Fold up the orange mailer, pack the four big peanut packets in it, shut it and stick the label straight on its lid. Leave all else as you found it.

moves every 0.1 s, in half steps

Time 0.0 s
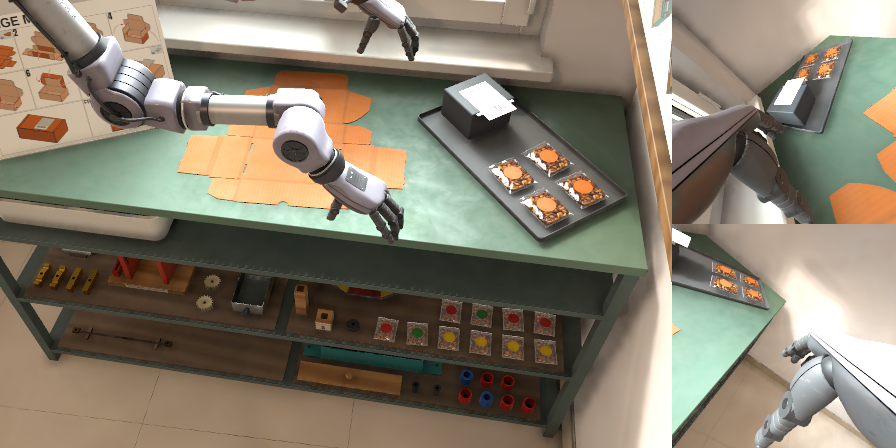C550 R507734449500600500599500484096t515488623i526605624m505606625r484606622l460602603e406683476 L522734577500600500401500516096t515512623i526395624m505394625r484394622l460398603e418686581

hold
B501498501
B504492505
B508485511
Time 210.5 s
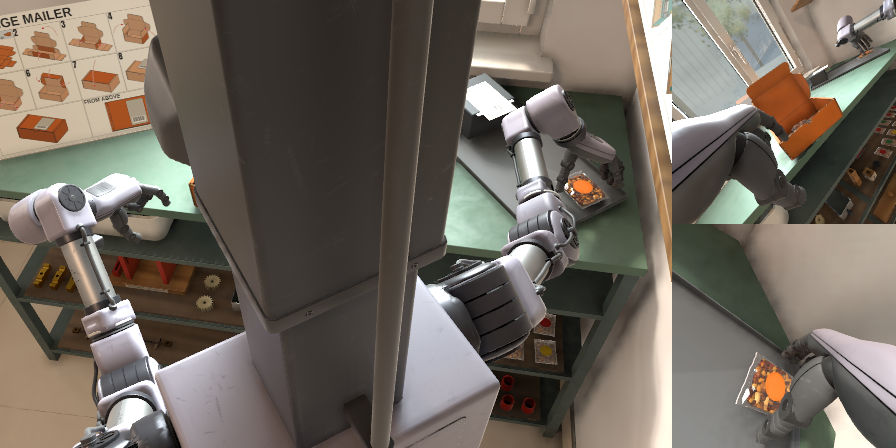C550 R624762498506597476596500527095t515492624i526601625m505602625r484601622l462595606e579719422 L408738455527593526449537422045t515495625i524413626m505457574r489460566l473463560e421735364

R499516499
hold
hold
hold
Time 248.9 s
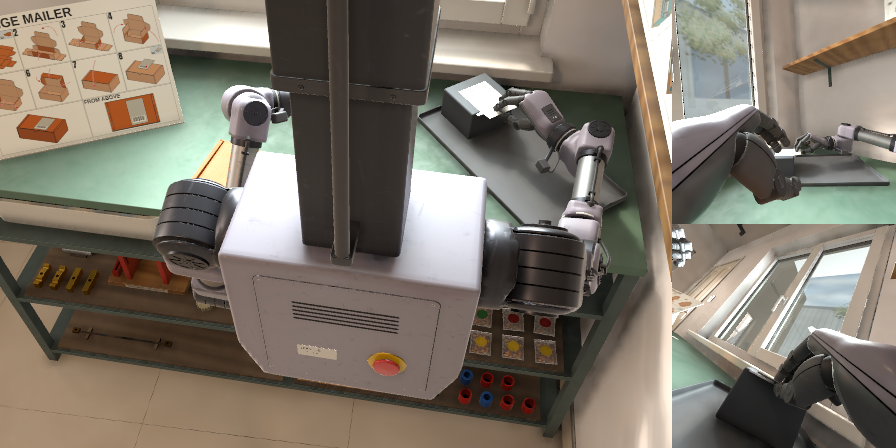C550 R585748541444552564474415546000t515541624i521555625m505557625r488542556l473539552e595736424 L505718503578562492449556434044t515483624i523424625m505424625r487423622l466422609e443753429

R500480497
R503470494
R505462490
R505456490
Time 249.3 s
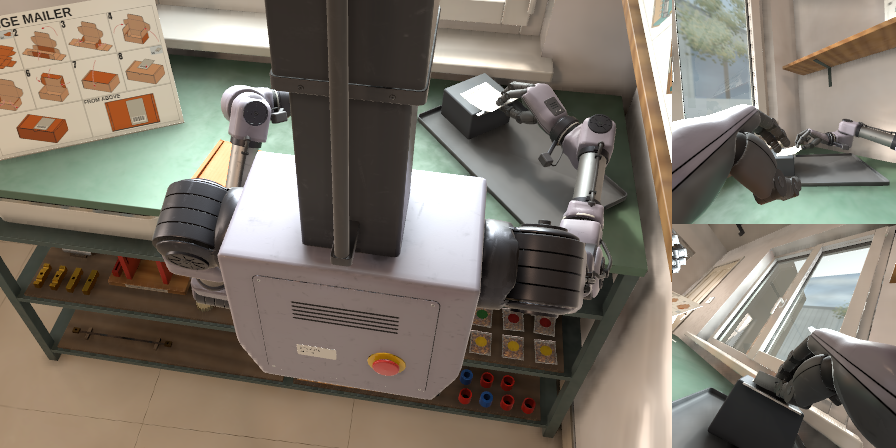C550 R585742539444552564474415546000t515542623i521553624m505555624r488543556l472540551e596737422 L505718503578562492449556434044t515483624i523424625m505424625r487423622l466422609e442753429

R505450493
R506440492
R508432488
R508430488
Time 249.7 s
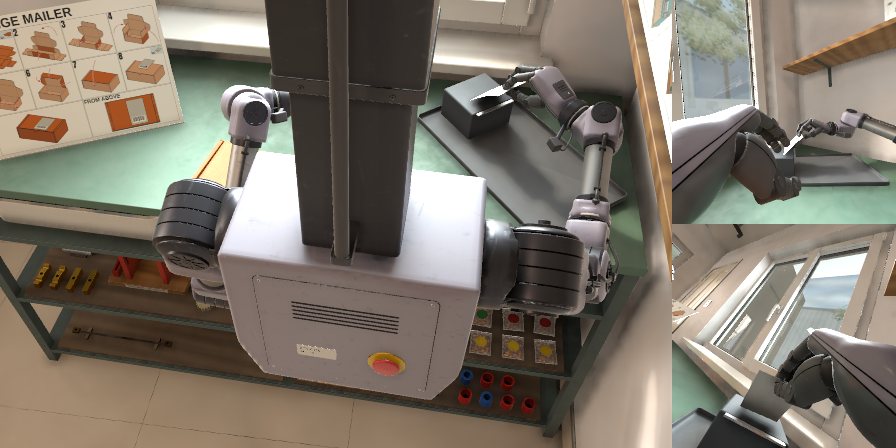C550 R587729537444552564474415546000t515542623i521553624m505555624r488543556l472540551e599737420 L505718503578562492449556434044t515483624i523424625m505424625r487423622l466422609e442753429

R508434488
R505456493501500501500
R500486497
hold
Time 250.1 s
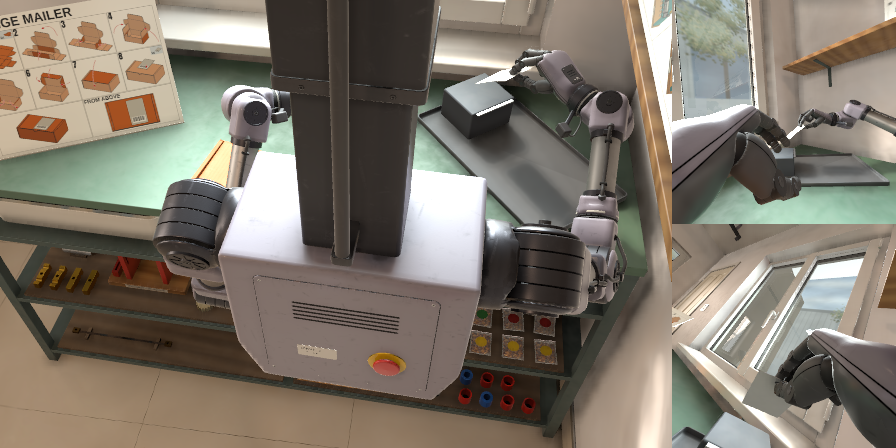C550 R588720536444552564474415546000t515542623i521553624m505555624r488543556l472540551e601736420 L505718503578562492449556434044t515483624i523424625m505424625r487423622l466422609e443753429

hold
Lt501500501i500499500
Lt516493501i501489500m500495501r500499500
Lt542472493i503469496m500479503r499489501l499496500
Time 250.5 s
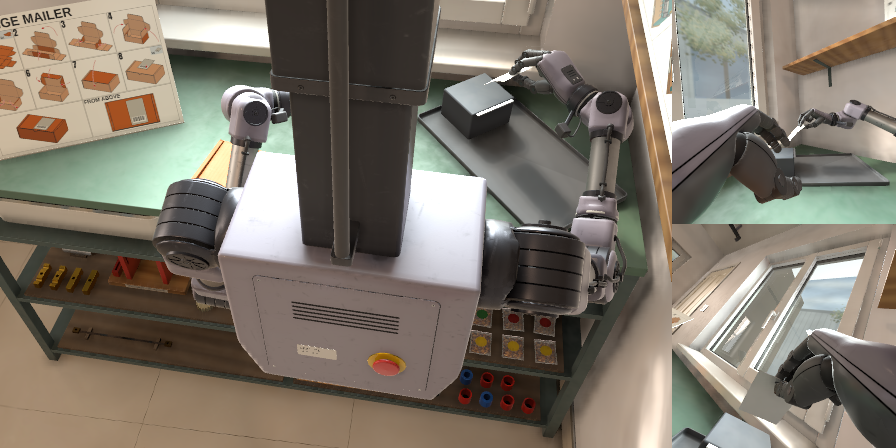C550 R587720536444552564474415546000t515542623i521553624m505555624r488543556l472540551e601736420 L505718503578562492449556434045t518482625i523421625m505423625r487423622l466422609e443753429

Lt552450477i506446482m500455498r497466498l497484496
Lt537435460i505450477m500440485r495447487l494473491
Lt504437456i504465476m500451480r495447476l492463479
Lt487459471i502484486l495475484
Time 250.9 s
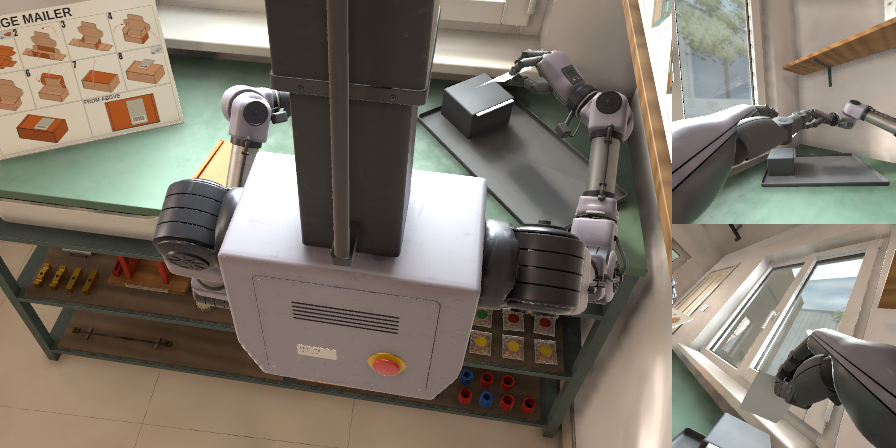C550 R587720536444552564474415546000t515542623i521553624m505555624r488543556l472540551e601736420 L505718503578562492449556434039t573417588i529364604m505362616r482371612l460395601e443753429

Lt486481488i501493493m500489491l497486488
Lt490493497m500491492r499495495l499494494
R496500504t501507498i500494499m500497498l500501499 L500504506501500501500l499495495
R473500521500504500500 L502518538505496512500i500500499
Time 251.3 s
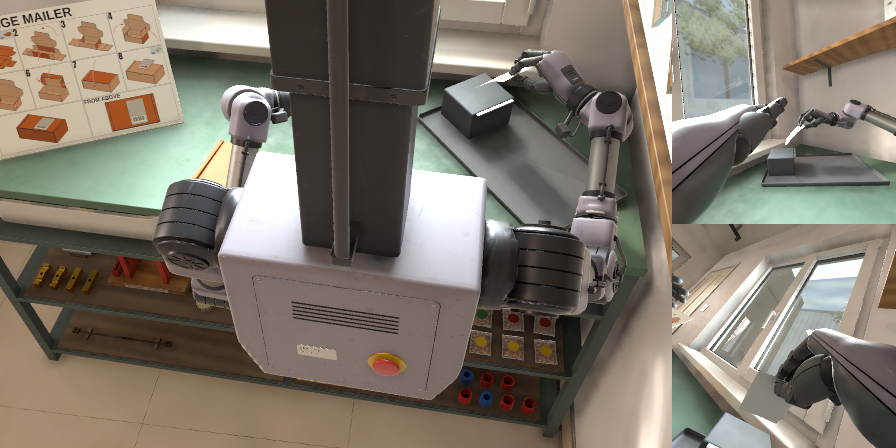C550 R587720536444552564474415546000t515542623i521553625m505555624r488543556l472540551e600736420 L505718503578563493449556435030t557397575i530358599m505347603r480356598l456379587e443753430

R448498538500508500500 L503532572507490520500t501500499i500500499
R437498549500510500500t502508497m500497498 L504538591510488526500t501500500i500500499
R437498549500510500500 L504540591511488528500t499500500i500501500
R438500545500510500500 L505540587511488528500i500497496
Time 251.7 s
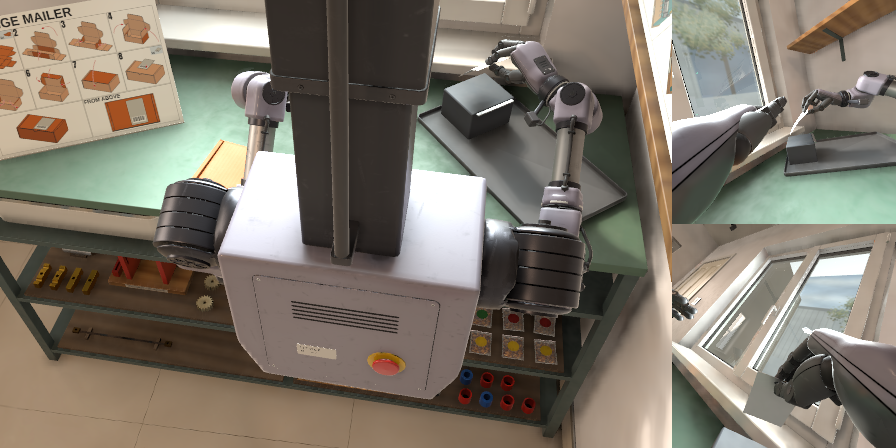C550 R575720546448552568477415547000t515542624i521553625m505555624r488543556l472540550e587737428 L505726522566575503445551434028t558397574i530361602m505347603r480356598l456378585e454749439

R438502545499508499500 L505540587511488528500t500500499
R435500548500508500500 L505542589511488528500t499499500
R438500548500510500500i499493497m500497499 L505540589511488528500
R438500545501510499500 L504542588511488528500
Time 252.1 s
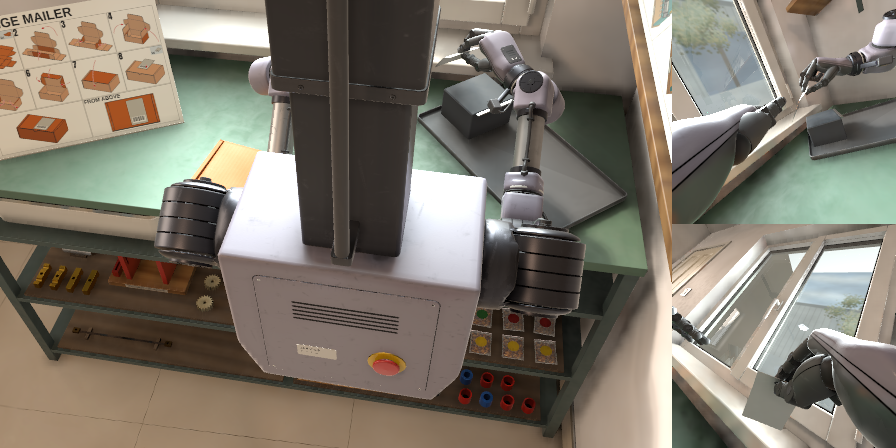C550 R562720556452552571480415549000t515542624i521553625m505554624r488543556l472540550e573735435 L506736541550586513440545433028t556396574i530360601m505347603r480356598l456378585e463741448

R438500545501510499500 L507542588511488528500
R438500545500510500500 L507540588511488528500
R441500545500510500500 L505538584513488526500
R465500526 L500524551509492516500
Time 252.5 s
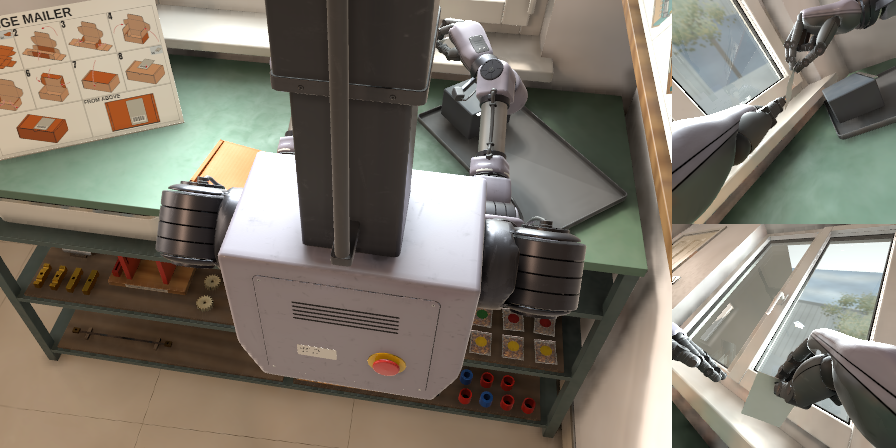C550 R548720567457552574484415550000t515542624i521552625m505554624r488543556l472540550e561730441 L507745561531592523438538432028t556396574i530360601m505347603r480356598l456378585e470731457

R490502507 L501508516504496507500
R500502497
hold
hold
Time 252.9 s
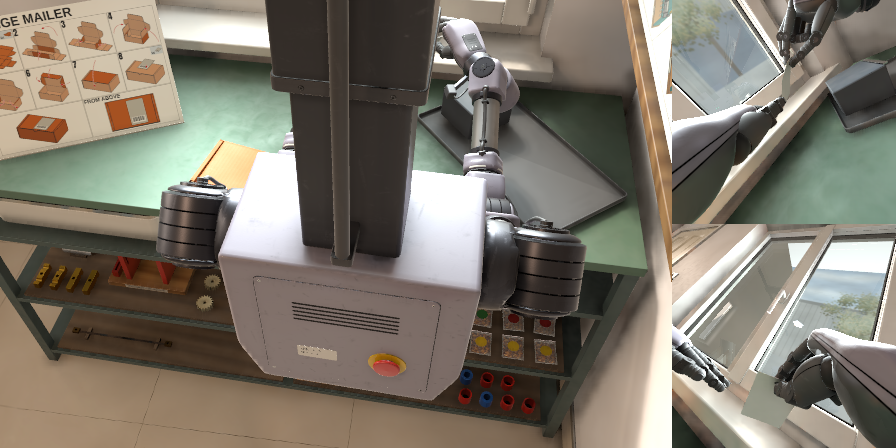C550 R547720568458552574484415550000t515542624i521552625m505554624r488543556l472540550e559729442 L508746562528593525438537431028t556396574i530360601m505347603r480356598l456378585e471730458

hold
L499500501
L499500501
hold
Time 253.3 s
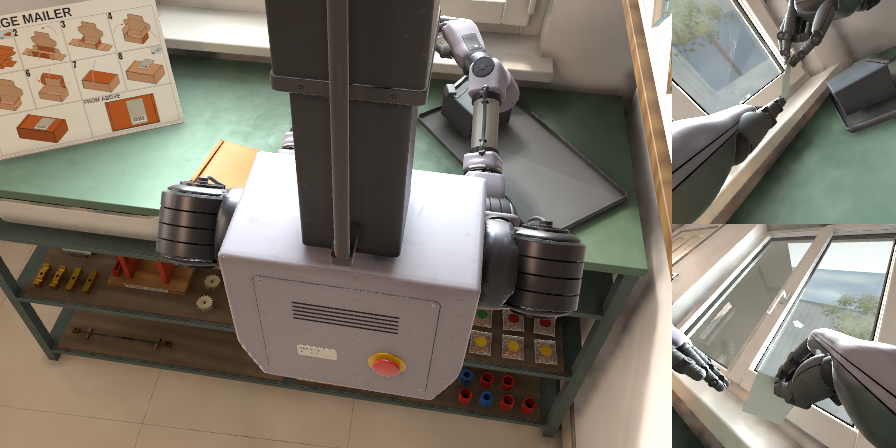C550 R547720568458552574484415550000t515542624i521552625m505554624r488543556l472540550e559729442 L507746563527593525438537431028t556396574i530360601m505347603r480356598l456378585e471730458

L500498503
hold
L500500500
B499501499
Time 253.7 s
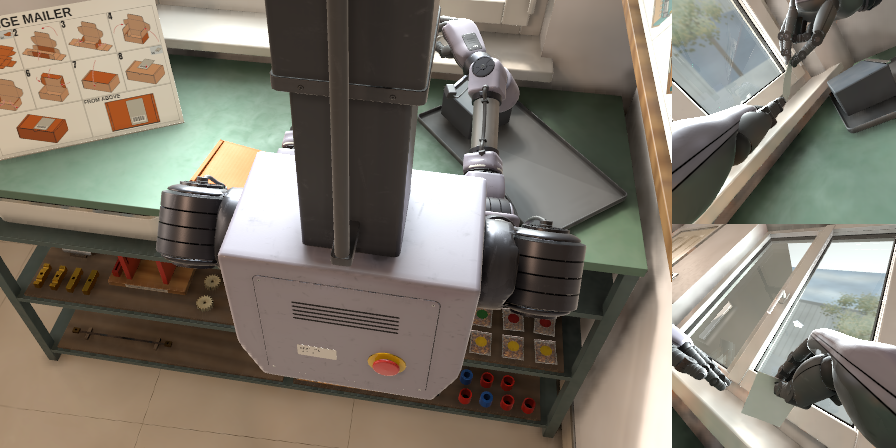C550 R547720568458552575484415550000t515542624i521552625m505554624r488543556l472540550e559729442 L507746563527593525438537431028t556396574i530360601m505347603r480356598l456378585e471730458

B497504498
B495509495
B492514492
B489519490
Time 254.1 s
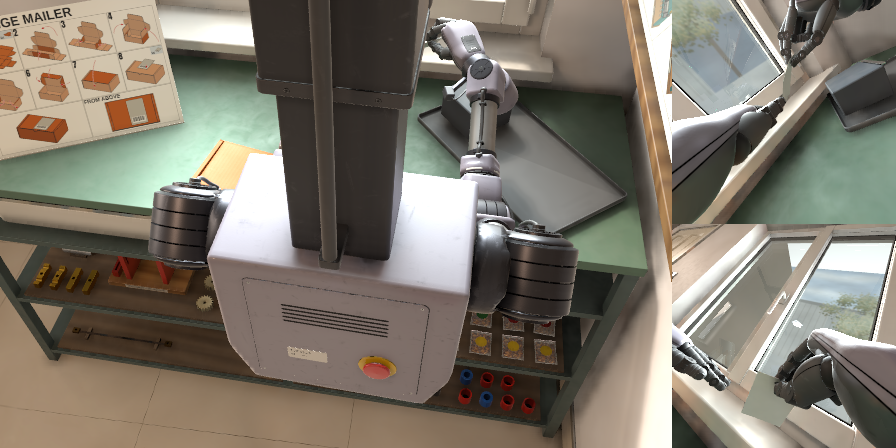C550 R546720566459552575485415550000t515542624i521552625m505554624r488543556l472540550e557729440 L506746562528593525437537432028t556396574i530360601m505347603r480356598l456378585e468730457

B486524488
B483528485
Rt501509497m500498499 B481532482
B480536481
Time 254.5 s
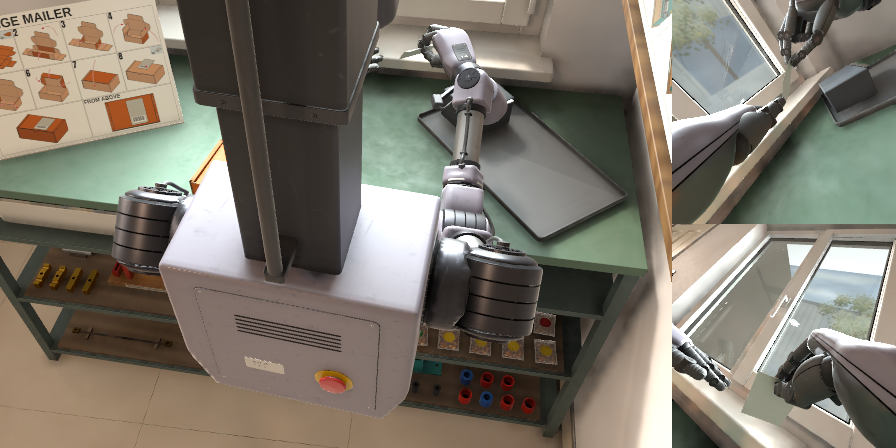C550 R541720559462552577487415551000t515542624i521552625m505555624r488543556l472540550e546729433 L501746557529593524434537435028t556396574i530360601m505347603r480356598l456378585e459730454

B477541478
B475544476
B473547475
B471550473
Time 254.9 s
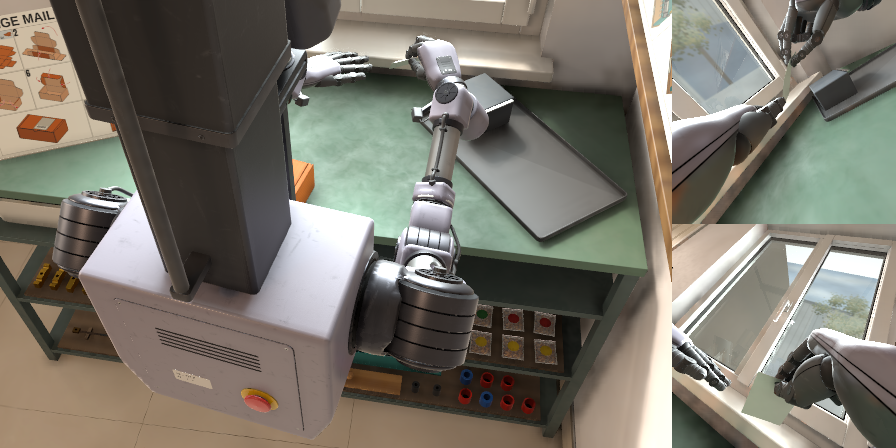C550 R533720549468552579491415552000t515542624i521552625m505555624r488543556l472540550e529729422 L494746549530593521429537440028t556396574i530360601m505347603r480356598l456378585e444730450

B470553472
B468556470
B467559468
B467560468
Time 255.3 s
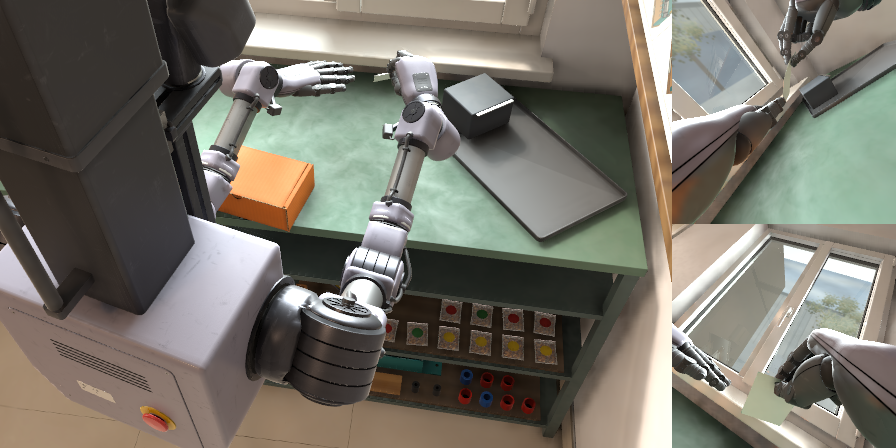C550 R522720536475552582495415552000t515542624i521552625m505555624r488543556l472540550e507729411 L483746540532593518424537447028t556396574i530360601m505347603r480356598l456378585e424730446

B466560468
B465562466
B464563466
B464565465
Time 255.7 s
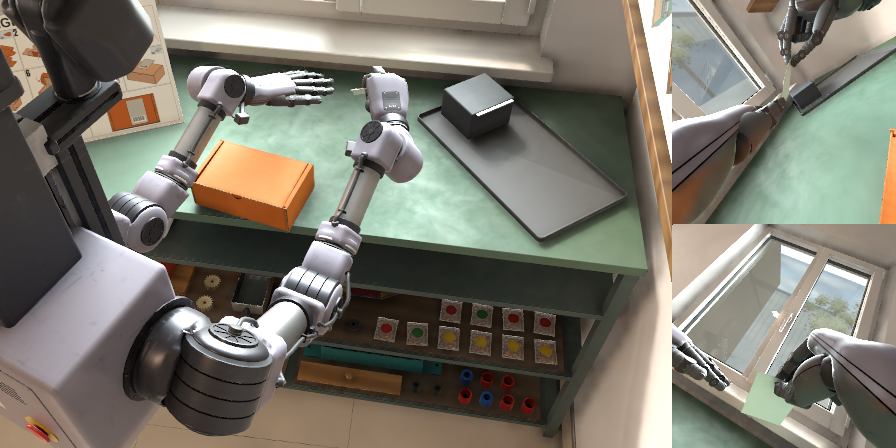C550 R509720524484552584501415553000t515542624i521552625m505555624r488543556l472540550e481729401 L470746532534593515419537455028t556396574i530360601m505347603r480356598l456378585e402730444

B464564466
B465563466
B465563466
B465563466
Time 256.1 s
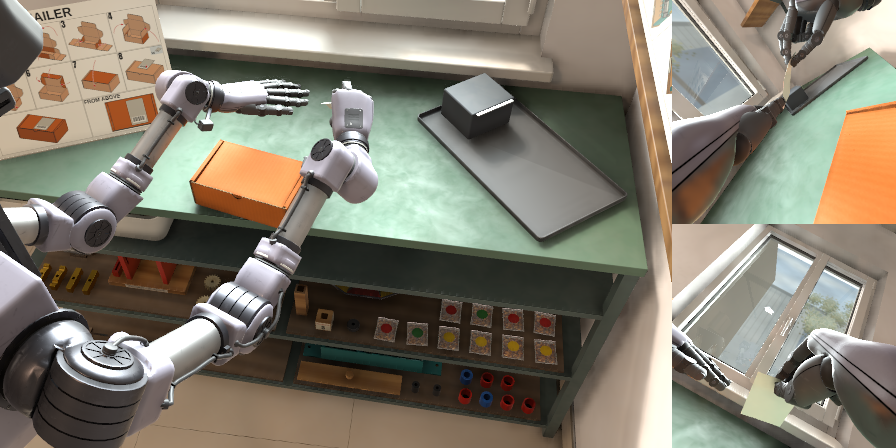C550 R494720512493552585506415552000t515542624i521552625m505555624r488543556l472540550e453729393 L456746525536593511415537464028t556396574i530360601m505347603r480356598l456378585e379730445

B466559469
B467558469
B469556470
B470553471
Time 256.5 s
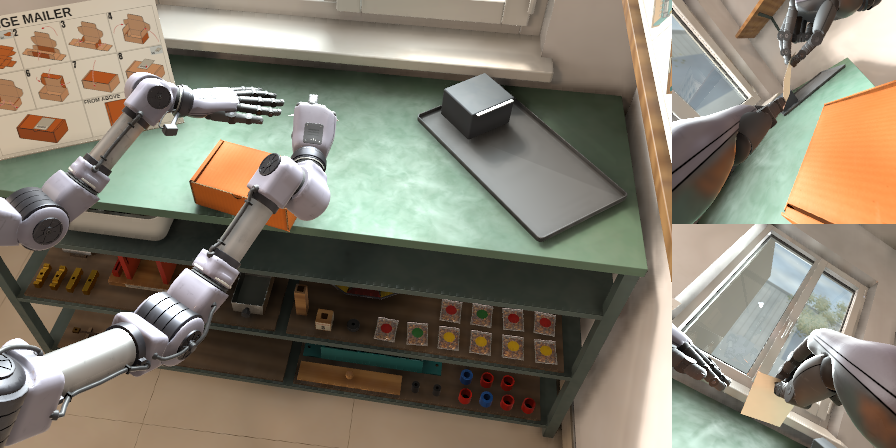C550 R479720503501552586511415551000t515542624i521552625m505555624r488543556l472540550e426729389 L442746520536593508411537472028t556396574i530360601m505347603r480356598l456378585e358730447

B471551473
B472548474
B474544476
B477540478
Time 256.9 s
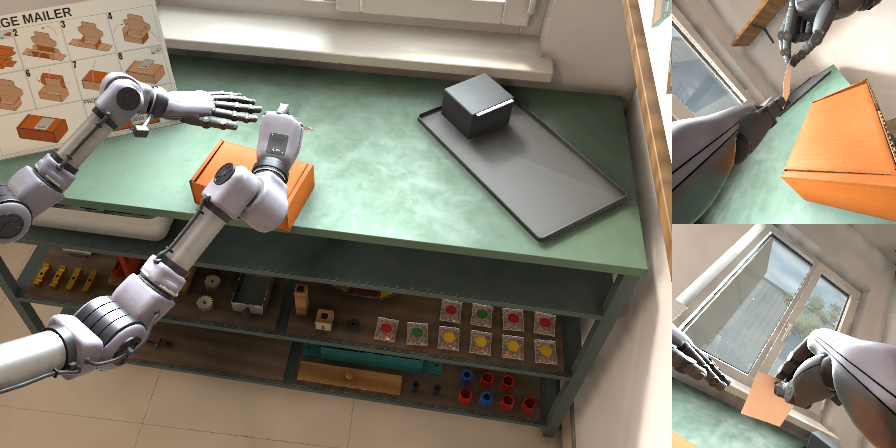C550 R466720497508552585516415550000t515542624i521552625m505555624r488543556l472540550e404729387 L430746516537593505409537479028t556396574i530360601m505347603r480356598l456378585e341730451

B479536480
B481532483
B484528485
B487523487
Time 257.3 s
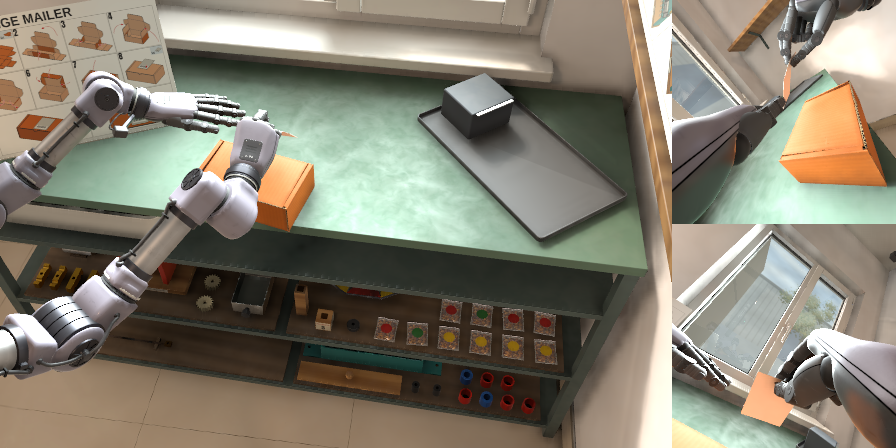C550 R456720494513552585518415549000t515542624i521552625m505555624r488543556l472540550e389729387 L422746514537593503408537484028t556396574i530360601m505347603r480356598l456378585e329730454

B489519490
B492514493
Rt503509497i499493497m500498500 B494509495
B497505497
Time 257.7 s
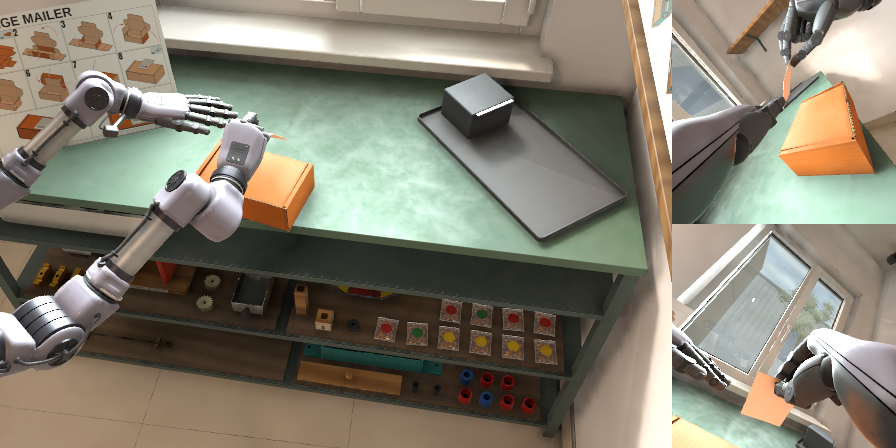C550 R452720492515552584519415549000t515542624i521552625m505555624r488543556l472540550e383729387 L419746514537593502408537486028t556396574i530360601m505347603r480356598l456378585e324730456

hold
hold
hold
hold
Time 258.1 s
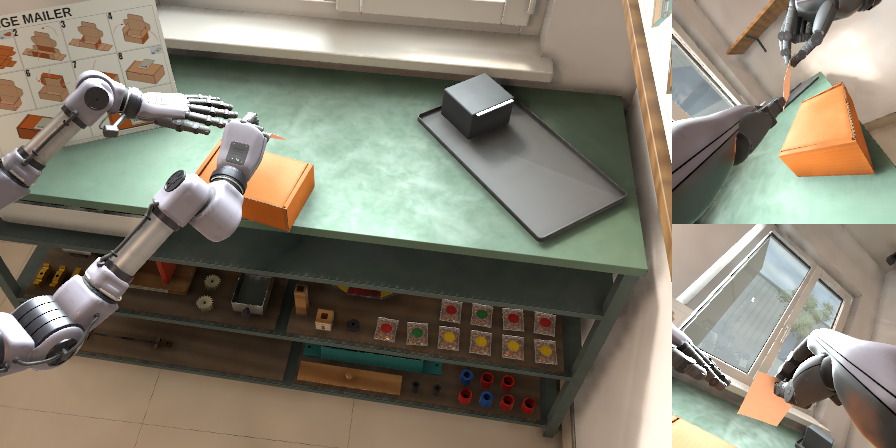C550 R453720492515552584519415549000t515542624i521552625m505555625r488543556l472540550e382729387 L419746514537593502408537487028t556396574i530360601m505347603r480356598l456378585e324730456

R500504500
R504518499503502506500
R507534496504504510500
R506540495504504510500
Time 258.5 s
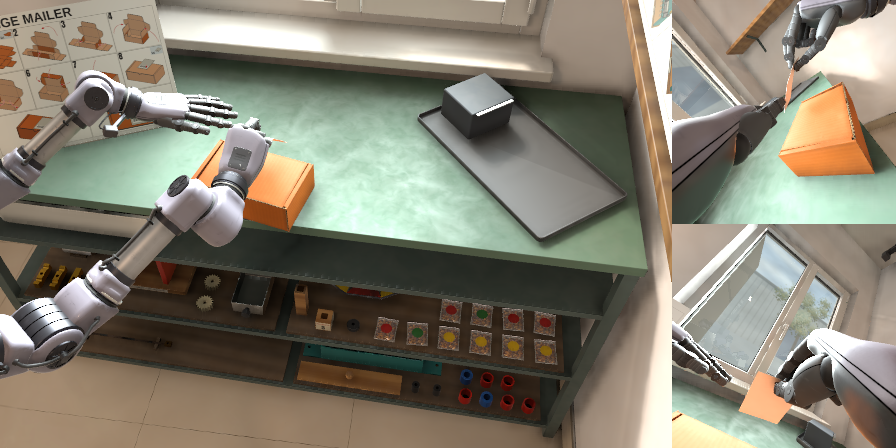C550 R453724492514551585523415547000t515542624i521552625m505555625r488543556l472540550e382730386 L419746514537593502408537487028t556396574i530360601m505347603r480356598l456378585e324730456

R506538497504504510500
R504528499504504507500
R504522499503504506500
hold
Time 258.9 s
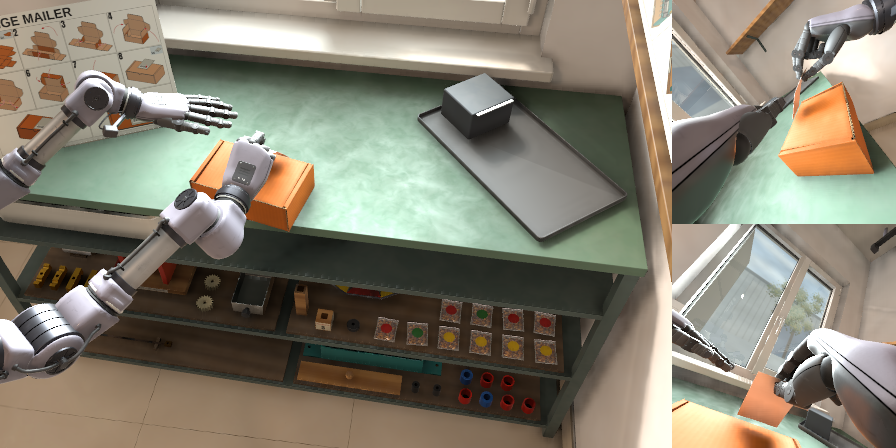C550 R454730491514550586530415544000t515542624i521552625m505555625r488543556l472540550e382731385 L419746514537593502408537487028t556396574i530360601m505347603r480356598l456378585e324730456

R501504499
hold
hold
R500506500
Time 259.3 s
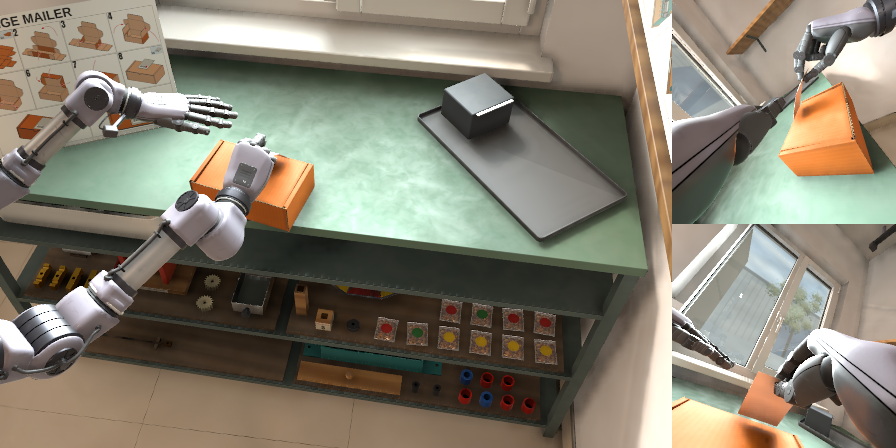C550 R455731491514550586530416544000t515542624i521552625m505555625r488543556l472540550e382731384 L419746514537593502408537487028t556396574i530360601m505347603r480356598l456378585e324730456

R499514499
R497518494
R495518488 L501502499
R495518486 L509508495499500501500
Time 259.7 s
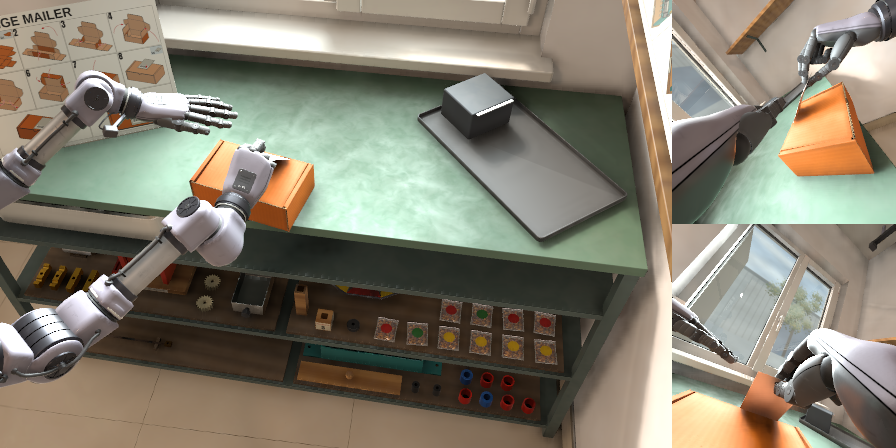C550 R454734490514550586530416544000t515542624i521552625m505555625r488543556l472540550e382733383 L419746514537593502408537487028t556396574i530360601m505347603r480356598l456378585e324730456

R495520486 L519516491497502503500
R495522486 L523520490496502504500
R496522487 L522518488
R495524488t502508497m500497498 L522516488497500500500
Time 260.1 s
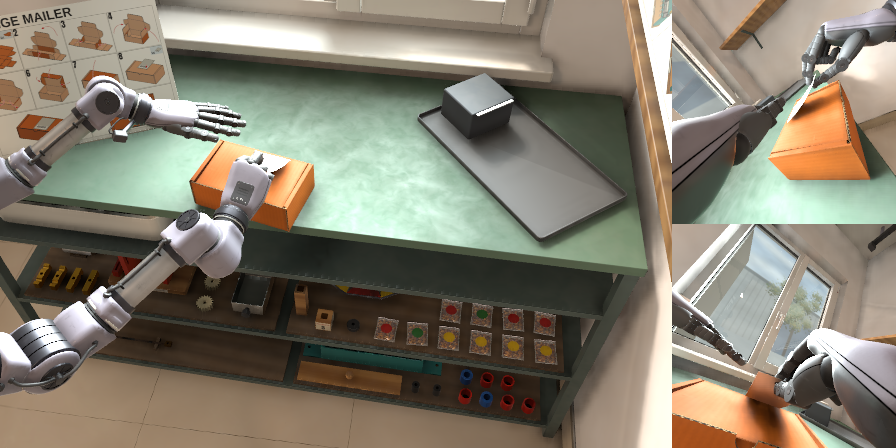C550 R453739487514550586530416544000t515542624i521552625m505555625r488543556l472540550e380736380 L423750511535594499407535487028t556396574i530360601m505347603r480356598l456378585e327727455

R495520491 L520518490497500500500
R496520493 L520516490499500501500
R497520494 L522514491
R500518494 L520514490
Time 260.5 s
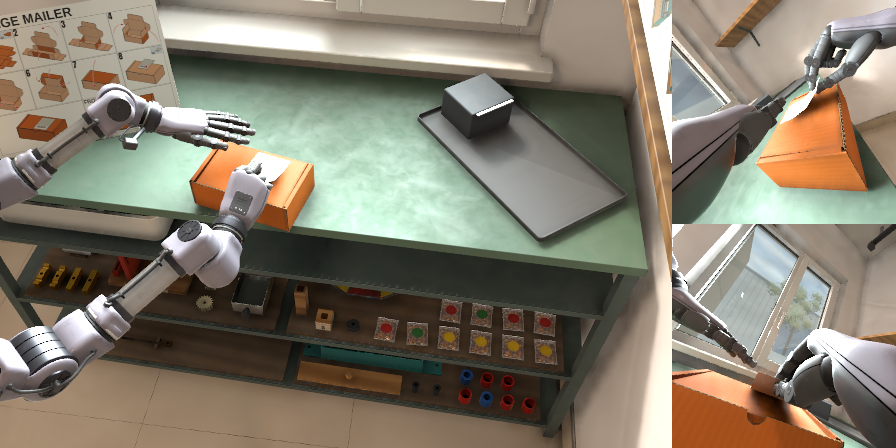C550 R452744485514550586530416544000t515542624i521552625m505555624r488543556l472540550e380738378 L428754509535594498407534486028t556396574i530360601m505347603r480356598l456378585e330724455

R499514496 L520514490
L513508494
hold
hold
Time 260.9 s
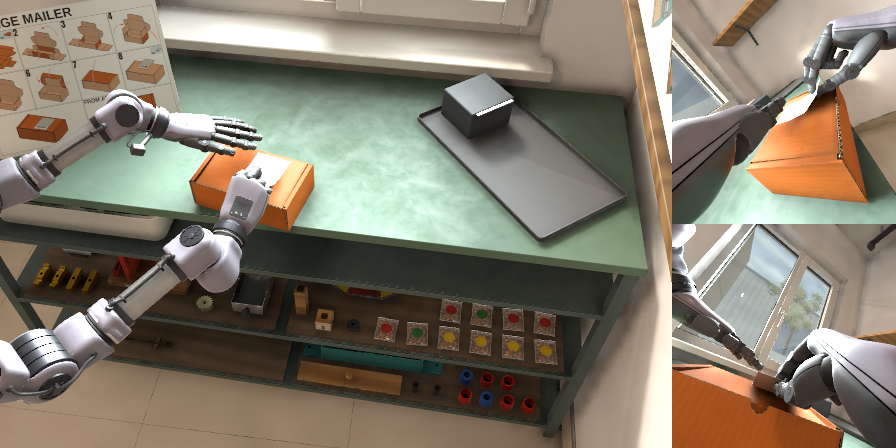C550 R452746485514550586530416544000t515542624i521552625m505555624r488543556l472540550e380738378 L431755508535594498407534486028t556396574i530360601m505347603r480356598l456378585e331723454

hold
hold
hold
hold
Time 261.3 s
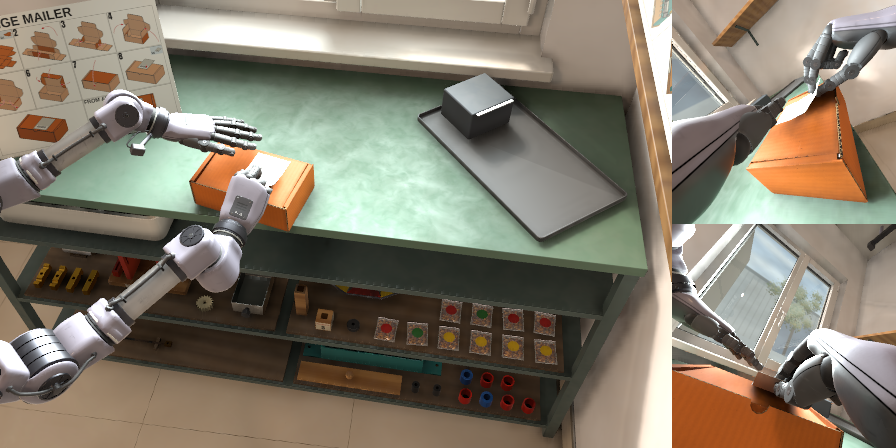C550 R452745485514550586530416544000t515542624i521552625m505555624r488543556l472540550e380738378 L431756508535594498407534486028t556396574i530360601m505347603r480356598l456378585e331723454

L501502499
hold
hold
hold
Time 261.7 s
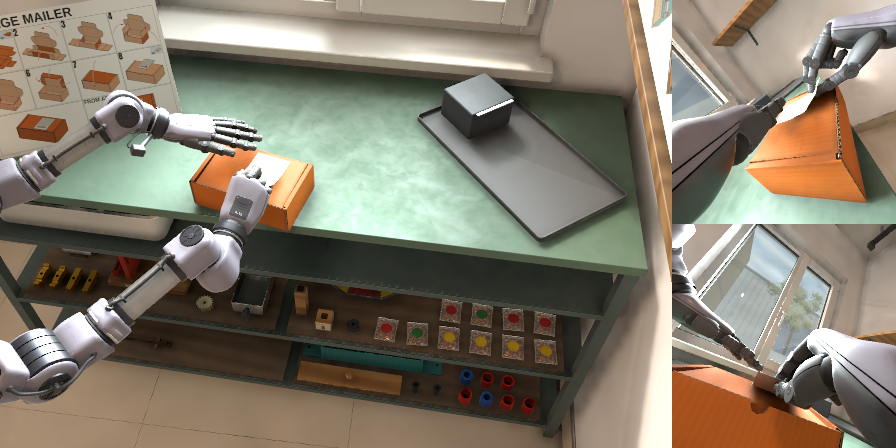C550 R452745485514550586530416544000t515542624i521552625m505555624r488543556l472540550e380738378 L431756507535594498407534486028t556396574i530360601m505347603r480356598l456378585e331723454

hold
hold
L522514491
L542526484
